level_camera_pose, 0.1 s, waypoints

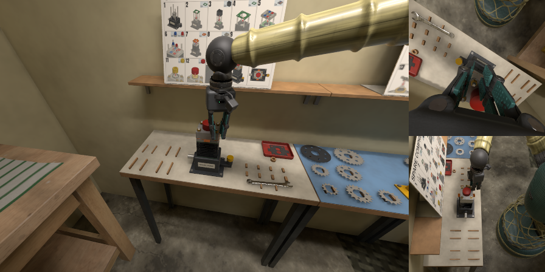R 45 288 443, -1 100 1, -100 -1 -8, 22. Camera 509, 0 57 82, 100 0 0
R511572361499600501400499492022

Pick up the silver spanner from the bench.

R512568361499600501400499491025
